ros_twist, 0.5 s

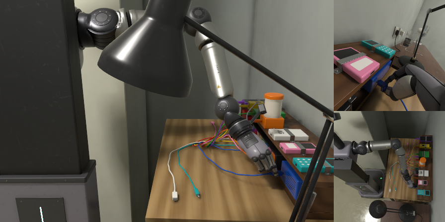R -174 -614 49, -4 -53 -85, -100 -1 5, 0, tips 13 31 103, 13 49 105, 6 38 53, -8 36 47. Base. Camera -808 -350 392, 96 1 -28, 0 -100 -1

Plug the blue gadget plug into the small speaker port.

twist: {linear: {x: -0.001, y: 0.002, z: 0.002}, angular: {x: 0.00, y: 0.02, z: -0.01}}
gripper: {position: 0.000}
thumb: {thumb_x: 0.000, thumb_y: 0.000, thumb_z: 0.000}
index: {index_x: 0.000, index_y: 0.000, index_z: 0.000}
middle: {middle_x: 0.000, middle_y: 0.000, middle_z: 0.000}
ring: {ring_x: 0.000, ring_y: 0.000, ring_z: 0.000}
cmd_vel: {linear: {x: 0.000, y: 0.000}, angular: {z: 0.000}}
